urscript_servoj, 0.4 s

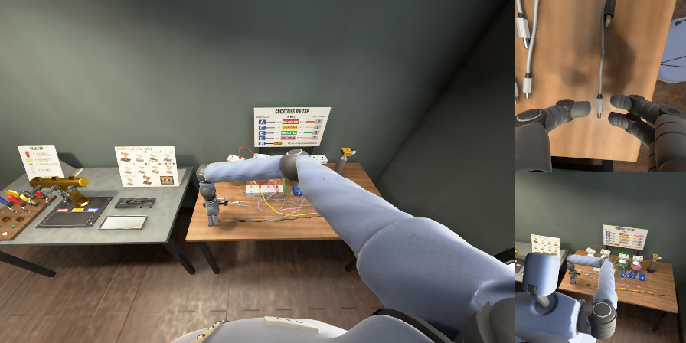R joints 69 -1 -103 70 -71 -16 -18, 705 196 43, 0 0 -100, -100 3 0, 27, tips 0 -26 158, 15 24 160, -15 24 160. Torso joints 930. Base. Camera 140 -8 970, 71 -5 -70, -8 -100 0
servoj([1.2025, -0.0144, -1.7979, 1.2174, -1.2378, -0.2744, -0.3102])
rq_move(210)
set_thumb([0.000, -0.026, 0.158])
set_index([0.015, 0.024, 0.160])
set_middle([-0.015, 0.024, 0.160])
set_torso([0.930])
set_base([0.000, 0.000, 0.0000])

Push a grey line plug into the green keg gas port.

servoj([1.1666, -0.0271, -1.8262, 1.1589, -1.1868, -0.2846, -0.3732])
set_index([0.015, 0.025, 0.160])
